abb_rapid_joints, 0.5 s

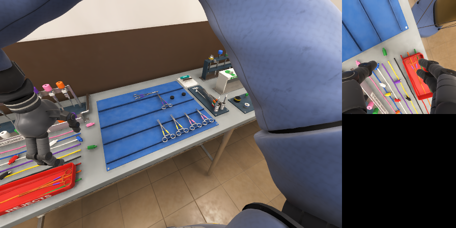R joints 126 -6 -101 113 -62 26 49, 480 268 135, 2 1 -100, -96 29 -2, 106, tips 0 -69 177, 15 60 178, -15 59 178. Torso joints 603. Base. Head -14 44. Camera 135 -21 538, 69 -17 -70, -24 -97 0
MoveAbsJ [126.3,-5.7,-101.1,112.9,-61.6,25.7,48.8], vmax, fine, tool0;
g_MoveTo 105.8;
Set_thumb [0.0,-69.0,176.8];
Set_index [15.2,59.7,178.2];
Set_middle [-15.2,59.0,178.1];
Set_torso [602.6];
Set_base [0.0,0.0,0.0];
Set_head [-14.1,44.1];

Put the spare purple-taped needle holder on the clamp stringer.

MoveAbsJ [125.0,0.0,-103.2,113.6,-65.6,24.7,66.8], vmax, fine, tool0;
g_MoveTo 67.0;
Set_thumb [0.0,-51.1,176.9];
Set_index [15.2,36.0,163.1];
Set_middle [-15.2,35.5,162.6];
Set_torso [601.7];
Set_base [0.0,0.1,0.0];
Set_head [-14.0,44.2];
